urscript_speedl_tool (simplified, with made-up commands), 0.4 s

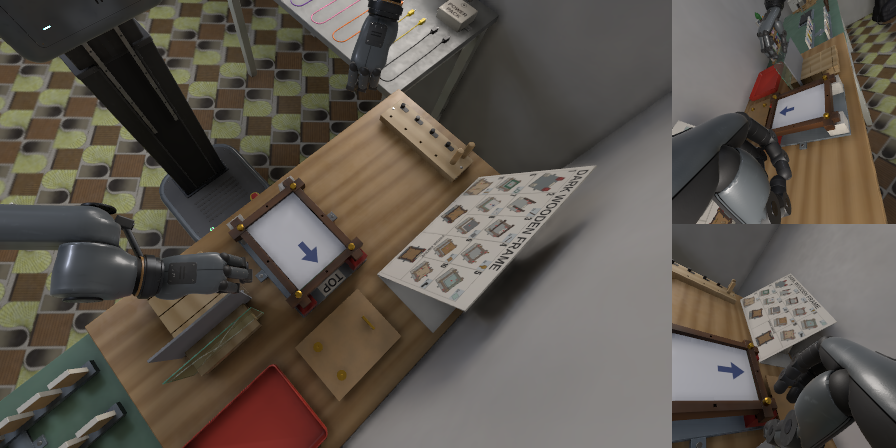R -175 609 114, 25 97 2, 96 -25 9, 29, tips 17 24 124, 26 69 125, 6 69 125, -13 40 67. L 73 559 527, -1 100 1, 29 0 96, 0, tips 15 -42 106, 24 -51 108, 6 -44 69, -13 -41 62. Base. Camera 805, 4 94 34, 100 -4 0

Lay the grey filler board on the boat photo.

right: speedl(in_tool([-0.095, -0.088, -0.022, 0.27, -0.20, 1.00]), a=5)
right: rq_move(177)
right: set_thumb([0.000, 0.000, 0.000])
right: set_index([0.000, 0.000, 0.000])
right: set_middle([0.000, 0.000, 0.000])
right: set_ring([0.000, 0.000, 0.000])
left: speedl(in_tool([0.000, 0.000, 0.000, 0.00, 0.00, 0.00]), a=5)
left: rq_move(255)
left: set_thumb([0.000, 0.000, 0.000])
left: set_index([0.000, 0.000, 0.000])
left: set_middle([0.000, 0.000, 0.000])
left: set_ring([0.000, 0.000, 0.000])
set_base([0.000, 0.000, 0.000])
